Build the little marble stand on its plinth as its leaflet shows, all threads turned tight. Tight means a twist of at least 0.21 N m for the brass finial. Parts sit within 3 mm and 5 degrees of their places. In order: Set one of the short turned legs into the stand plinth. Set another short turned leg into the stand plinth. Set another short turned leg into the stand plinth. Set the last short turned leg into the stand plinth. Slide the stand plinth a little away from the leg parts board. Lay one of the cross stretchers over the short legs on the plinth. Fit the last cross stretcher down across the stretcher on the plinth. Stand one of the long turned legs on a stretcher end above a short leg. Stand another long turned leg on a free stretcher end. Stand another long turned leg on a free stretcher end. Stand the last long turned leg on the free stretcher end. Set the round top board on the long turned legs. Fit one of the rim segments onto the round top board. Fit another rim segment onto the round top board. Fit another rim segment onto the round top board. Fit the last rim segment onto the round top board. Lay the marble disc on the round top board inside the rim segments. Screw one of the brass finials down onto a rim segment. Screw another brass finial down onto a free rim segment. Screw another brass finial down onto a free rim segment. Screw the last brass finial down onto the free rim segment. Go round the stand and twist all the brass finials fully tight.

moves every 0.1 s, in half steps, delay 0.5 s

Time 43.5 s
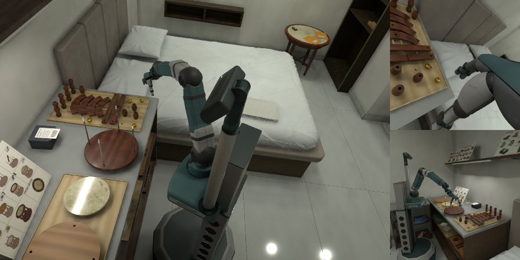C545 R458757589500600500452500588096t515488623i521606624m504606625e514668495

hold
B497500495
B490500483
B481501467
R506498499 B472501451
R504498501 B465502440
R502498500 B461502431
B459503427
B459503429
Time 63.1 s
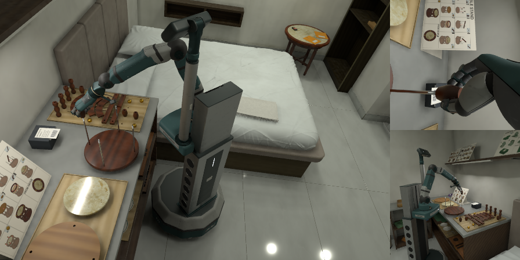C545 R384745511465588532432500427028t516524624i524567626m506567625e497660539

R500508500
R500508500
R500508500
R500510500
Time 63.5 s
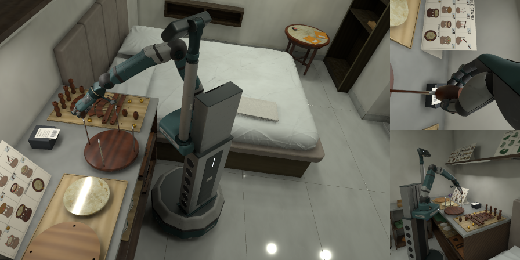C545 R384746511465588532432500427028t516524624i524567626m506567625e497660538

R500510500
hold
R500502502
hold
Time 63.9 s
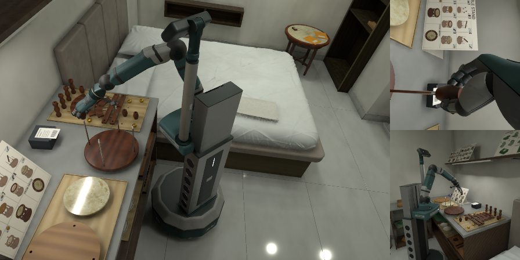C545 R384747511465588532432500427028t516524624i524567626m506567625e496661538

hold
R500500500
R500506500
R500514500
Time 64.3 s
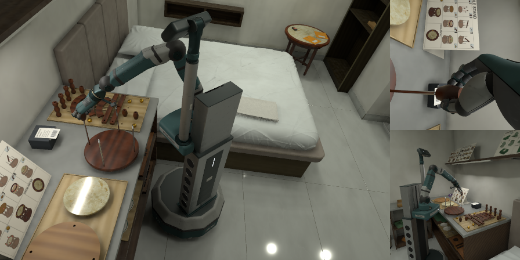C545 R384749511465588532432500427028t516524624i524567626m506567625e495661538

R500530500
R500550498
R500572498
R500592500
R500604500
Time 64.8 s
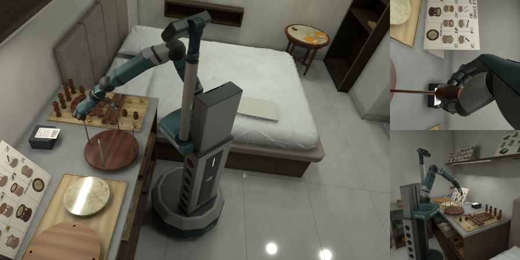C545 R384750511465588532432500427028t516524624i524567626m506567625e495661538

R500608500
R502606500
R502602500
R502588500
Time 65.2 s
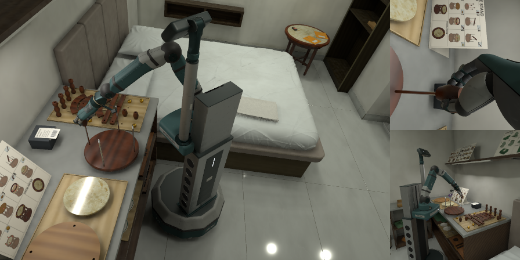C545 R384765511465588532432500427028t516524624i524567626m506567625e488665536

R502570500
R502548500
R500530500
R500516500t500507499i499497499m500497499
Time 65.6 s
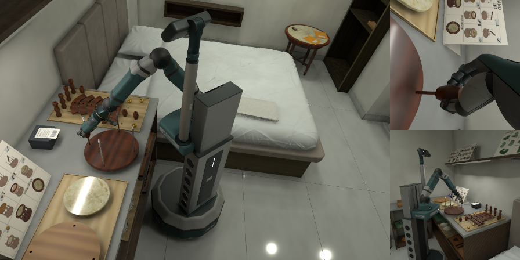C545 R384787511466588532432500427028t516524624i524567626m506567625e476673533

Rt499500500i500499500m500499500
Rt500498500i500502500m500502500
Rt501496500i500504500m500504500
Rt501490500i500512500m500511500
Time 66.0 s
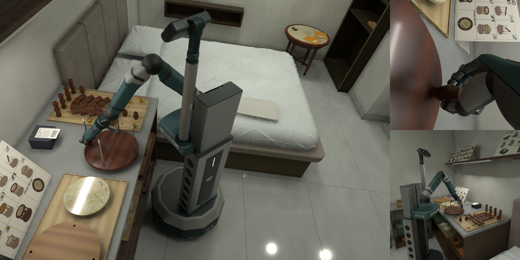C545 R384798511465588532432500427028t516524624i524567626m506567625e470679531

R500500500t500490500i500512500m500511500
Rt499494500i500508500m500508500
Rm500503500
hold
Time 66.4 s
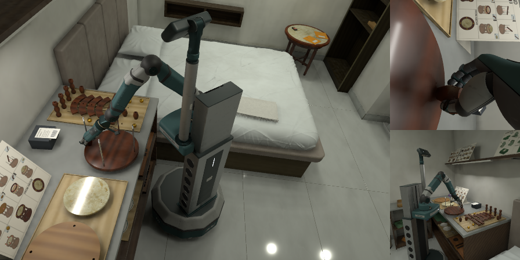C545 R384799511465588532432500427032t516522625i524569626m506569625e469680531

Rt500501500
hold
hold
R504492497
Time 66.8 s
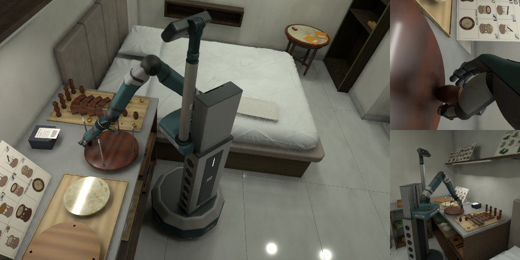C545 R384799511465588532432500427050t515514625i524580626m506580625e469680531

R507482495
R511466490500498500500
R515450488
R515430488500496498500
R513418488
R509422493500498500500
R506436497
R502456498
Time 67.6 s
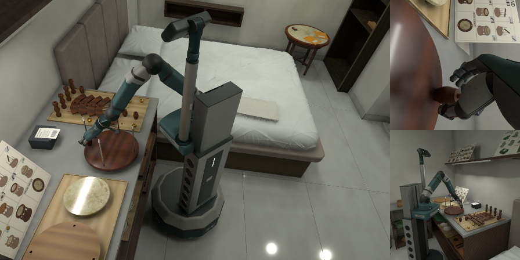C545 R385794510465588532433500426050t515514625i524580626m506580625e474675531

R500472498
R500488500
hold
hold
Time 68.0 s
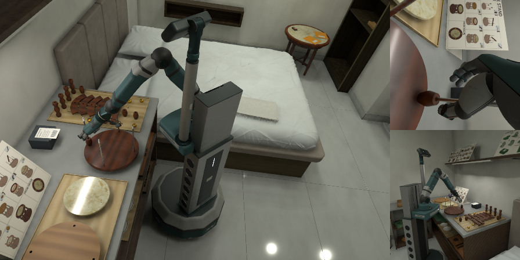C545 R388778508464588531434500425050t515514625i524580626m506580625e484668533

hold
R500498500
R500496500e506506501
Re514514502
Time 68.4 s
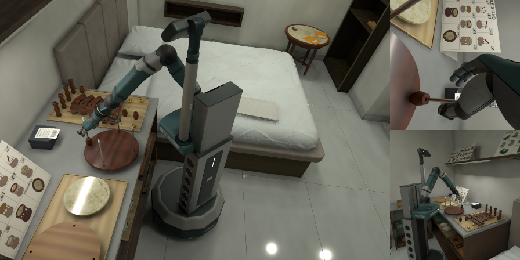C545 R388773507465588531434500425050t515514625i524580626m506580625e486666534

Re519520504
Re519522504
Re519522504
R500502500e515522504
Re510516503
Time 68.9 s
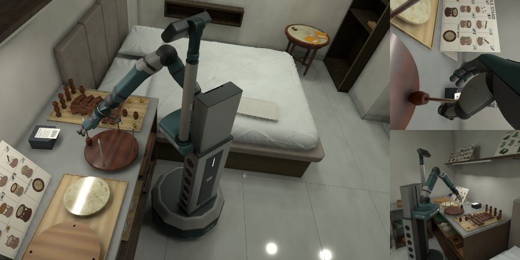C545 R388773507465588531434500425050t515514625i524580626m506580625e487668534

hold
hold
hold
hold
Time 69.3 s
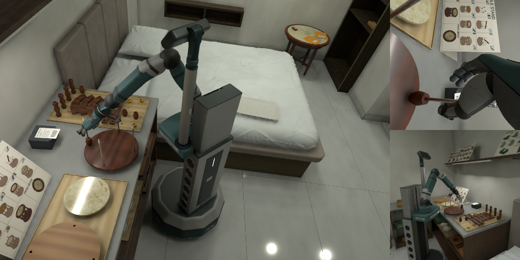C545 R388773507465588531434500425050t515514625i524580626m506580625e490672535

hold
R495494509500502500500
R486486518498506498500
R472474532494514499500
R460464544490520497500
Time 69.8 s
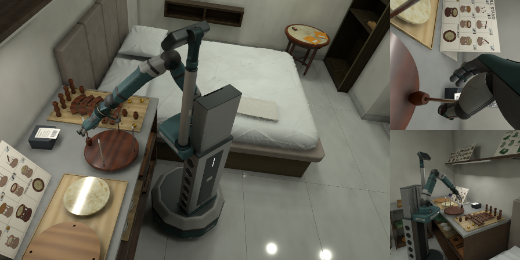C545 R388773507465588531434500425050t515514625i524580626m506580625e490673536

R448452560488526498500
R437444571486530498500
R432438578486532498500
R432440582486532498500
R435446586486532498500
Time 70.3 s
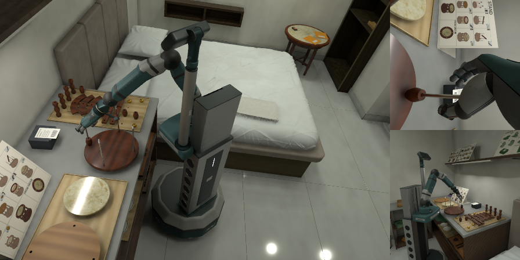C545 R384770512468590531429498430050t515514625i524580626m506580625e490673537

R437454589484534500500
R446468590482534500500
R454484593482534500500
R462500594482534502500
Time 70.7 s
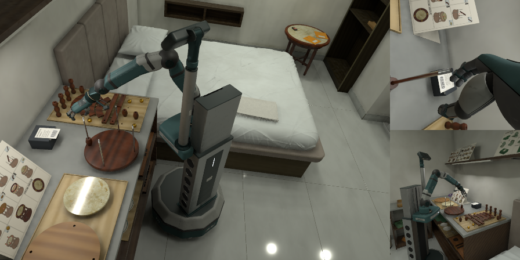C545 R371758526476593527415494447050t515514625i524580626m506580625e486675541

R470512593482534502500
R478526592480534503500
R482536591480534503500
R486542591480534503500
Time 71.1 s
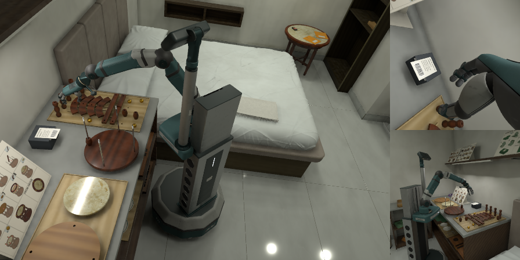C545 R358750545484597520404490474050t515514625i524580626m506580625e479679547

R488544590480534505500
R490544592480534505500
R491544594482534504500
R491546594482534504500
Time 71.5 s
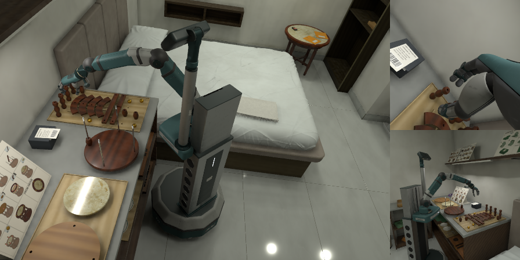C545 R353753561487598511401487497050t515514625i524580626m506580625e473683553

R488548592481534507500
R490548592481534507500
R491548594481534507500
R491548596481534507500
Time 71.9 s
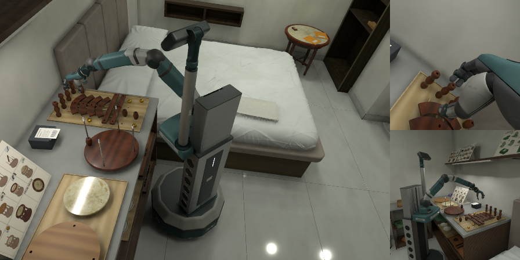C545 R350763579486599500404486524050t515514625i524580626m506580625e468689560

R491548596481534509500
R491548596483534508500
R491548596483532508500
R491550596481532511500
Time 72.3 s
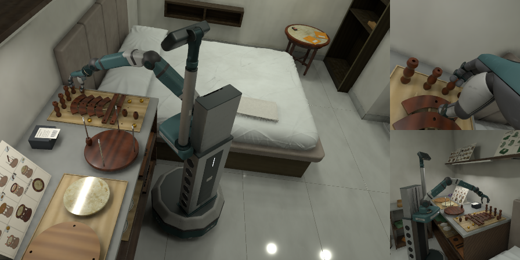C545 R347772598481598490413488548050t515514625i524580626m506580625e463697568

R493548594481532511500
R493544584483530510500
R493536570487524508500
R497526551493516505500
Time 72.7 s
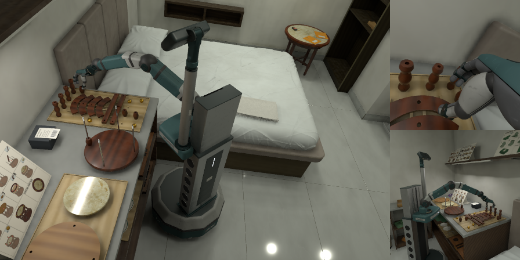C545 R345782617473595482428492569050t515514625i524580626m506580625e458709577

R498516533495510505500
R500506516
hold
hold
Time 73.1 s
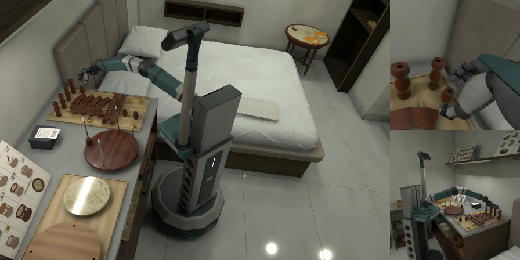C545 R342792634463590477446499584050t515514625i524580626m506580625e456724585

hold
R498506500
R496514499
R491528493500498500500
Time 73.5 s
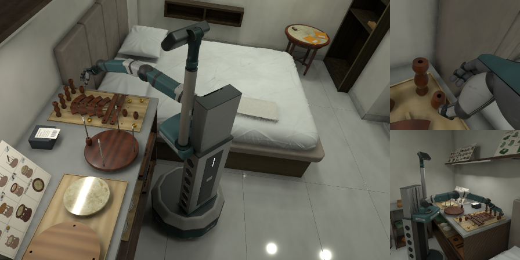C545 R342795640459588477451500587050t515514625i524580626m506580625e455729587

R485538490
R483546490500498500500
R485546490500498500500
R489534493
R491520495
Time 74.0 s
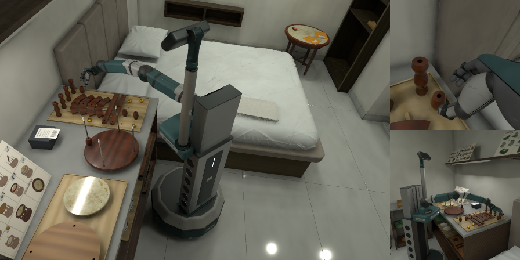C545 R341797640459588477451500587050t515514625i524580626m506580625e454732587

hold
hold
R500500500
Rt500505500i500495500m500495500
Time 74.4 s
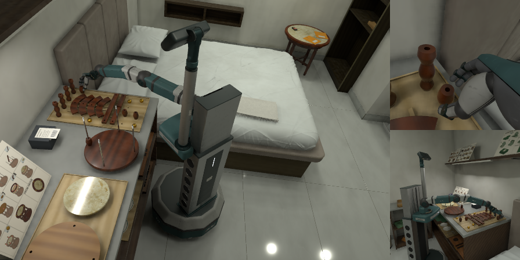C545 R338806638460588476450500586050t515514625i524580626m506580625e453743587

hold
Rt500505500i500495500m500495500
Rt500504500i500494500m500495500
Rt500504500i500494500m500495500
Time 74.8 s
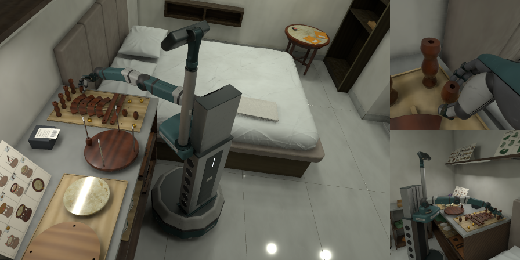C545 R337807637460588476450500586050t515514625i524580626m506580625e452745586

Rt500504500i500494500m500495500
Rt500505500i500494500m500495500
Rt499505500i500494500m500495500
Rt499500500i500499500m500495500
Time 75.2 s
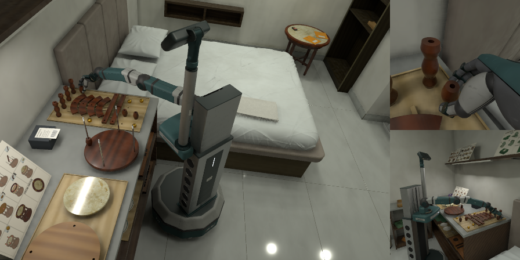C545 R337808637459588476450500586041t516519625i524575626m506575625e452745586

Rt500505499i499497499m500498499
Rt501511497i499495498m500497498
Rt501514497i499494498m500497498
Rt501511498i499495499
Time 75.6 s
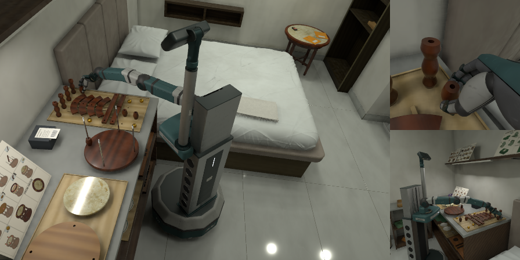C545 R337808637459588476450500586031t516523625i524568626m506569626e452745586

Rt501509498
hold
Rt501510498
hold
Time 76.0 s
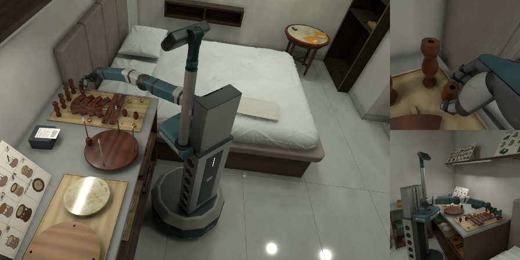C545 R337808637459588476450500586029t515524624i524567625m506568625e452745586

Rm500495499
R500496500t501511498
R500488500i499494498
R500480500m500495498e502480498
R500474500e502472498
R502466500t501512497e498464500
R502462500e500460500
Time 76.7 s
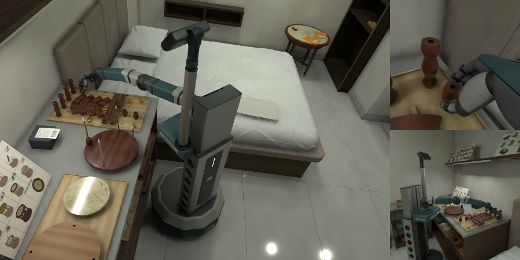C545 R337808637459588476450500586029t515524624i524567626m506568625e452745586

R500454500t501513497i499494499e500456500
R500446500e500452500
R500456500e500458500
R500458500i499493498m500494498e500458500
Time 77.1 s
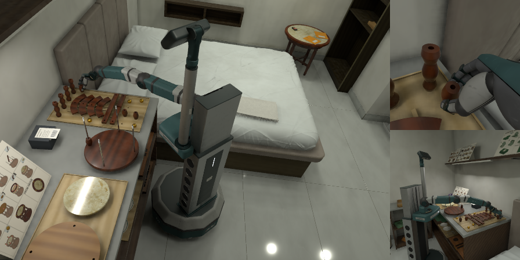C545 R337802637459588476450500586029t515524624i524567625m506568625e452740586

R500456500e500454500
R500452500e500450500
R502454500e498452498
R500456500e500454500
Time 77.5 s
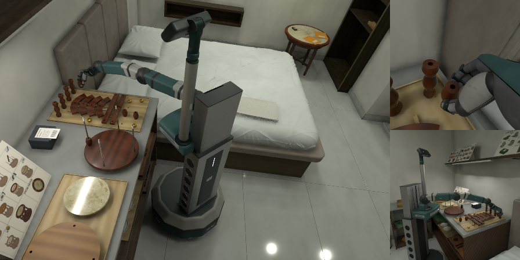C545 R337793637459588476450500586029t515524624i524567626m506568625e453730586

R500452500e500454500
R500454500e500456500
R500454500e500454500
R500454500e500454500
